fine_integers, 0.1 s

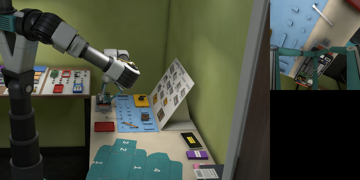R 461 -180 833, 0 1 -100, -65 76 1, 0, tips 0 -6 166, 5 4 167, -5 4 168. Base. Camera -912 -1261 1677, 77 50 -39, 56 -82 4
46051,-18020,83323,-10797,29494,123,0,0,-569,16591,509,368,16714,-520,413,16756,0,0,0

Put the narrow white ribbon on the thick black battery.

45948,-18195,84300,-10788,29467,18,1930,0,-1869,16691,1609,1068,16814,-1620,1113,16856,3,-6,0
